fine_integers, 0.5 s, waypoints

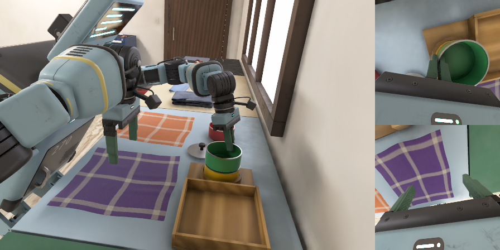R 375 -161 186, -1 0 -100, 0 -100 0, 110. L 643 71 101, 27 -12 -96, -39 -92 1, 4. Base. Camera 613 -674 498, -14 90 -41, 98 18 5
37548,-16096,18561,31389,74,-104,11000,64334,7137,10085,29829,-5959,4411,413,0,0,0

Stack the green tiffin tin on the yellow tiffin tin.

37555,-16087,18580,31388,74,-103,11000,64351,7155,10115,29835,-5961,4403,2214,-6,10,0
